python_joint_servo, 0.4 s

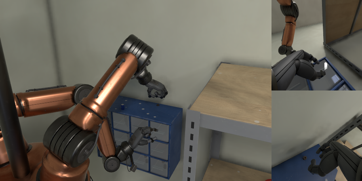R joints 3 46 20 87 -83 66 129, 607 -188 1297, 20 8 -98, 36 -93 0, 12, tips 14 22 91, 15 57 91, 5 36 63, -9 34 55. L joints -31 96 0 89 -14 -112 -18, 454 -243 1203, 78 -61 -13, -10 9 -99, 14, tips 13 -21 105, 13 -58 105, 5 -37 62, -8 -34 56. Torso joints 427. Camera -436 -629 1838, 81 43 -40, 46 -89 -2
right.servo_j([0.059, 0.801, 0.348, 1.519, -1.448, 1.159, 2.244])
right.gripper.move(0.012)
right.move_thumb(0.014, 0.022, 0.091)
right.move_index(0.015, 0.057, 0.091)
right.move_middle(0.005, 0.036, 0.063)
right.move_ring(-0.009, 0.034, 0.055)
left.servo_j([-0.539, 1.684, 0.004, 1.561, -0.250, -1.952, -0.322])
left.gripper.move(0.014)
left.move_thumb(0.013, -0.021, 0.105)
left.move_index(0.013, -0.058, 0.105)
left.move_middle(0.005, -0.037, 0.062)
left.move_ring(-0.008, -0.034, 0.056)
torso.move(0.427)

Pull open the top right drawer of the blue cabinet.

right.move_thumb(0.014, 0.021, 0.091)
right.move_index(0.014, 0.057, 0.091)
left.servo_j([-0.522, 1.692, -0.003, 1.486, -0.251, -1.890, -0.299])
left.gripper.move(0.002)
left.move_thumb(0.013, -0.030, 0.105)
left.move_index(0.013, -0.050, 0.105)
left.move_ring(-0.009, -0.034, 0.055)
